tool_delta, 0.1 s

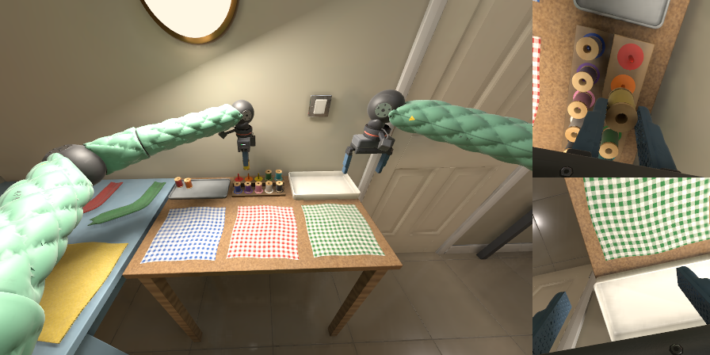R 333 338 519, 0 100 0, -100 0 -4, 110. L -89 396 677, 0 100 0, -3 0 100, 29. Base. Camera 532, 0 58 81, 100 0 0

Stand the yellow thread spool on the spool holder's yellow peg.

R500500500500500500500 L472502505500500500494 B500500500
